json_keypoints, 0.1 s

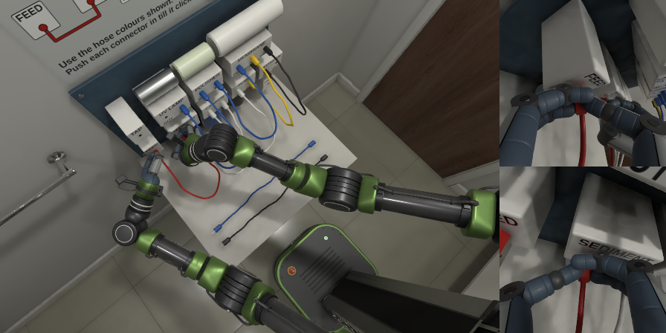R 800 190 201, 77 -6 -63, 21 -92 34, 0, tips 0 -8 128, 12 -3 127, -12 15 131. L 801 279 204, 70 -68 -24, -23 -53 82, 0, tips 0 8 129, 12 3 128, -12 -15 131. Base. Camera 418 254 991, 20 -20 -96, -65 -76 2
{"right": {"points": [707.9, 197.2, 277.6, 798.3, 198.8, 198.0, 802.5, 180.5, 204.8], "thumb": [0.0, -8.3, 128.4], "index": [11.5, -3.3, 126.8], "middle": [-11.5, 14.6, 131.3]}, "left": {"points": [717.3, 360.4, 232.9, 798.6, 274.0, 212.1, 803.1, 284.6, 195.7], "thumb": [0.0, 8.0, 129.2], "index": [11.5, 2.5, 127.9], "middle": [-11.5, -14.8, 131.3]}, "base": [0.0, 0.0, 0.000]}

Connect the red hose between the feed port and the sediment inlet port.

{"right": {"points": [718.3, 195.9, 276.6, 810.5, 198.6, 199.1, 814.7, 180.3, 206.0], "thumb": [0.0, 8.7, 115.3], "index": [11.5, -8.5, 121.9], "middle": [-11.5, -4.4, 121.2]}, "left": {"points": [725.8, 359.1, 232.2, 808.6, 274.0, 211.9, 813.1, 284.7, 195.6], "thumb": [0.0, -9.1, 115.1], "index": [11.5, 7.7, 122.3], "middle": [-11.5, 4.3, 121.4]}, "base": [0.1, 0.0, 0.000]}
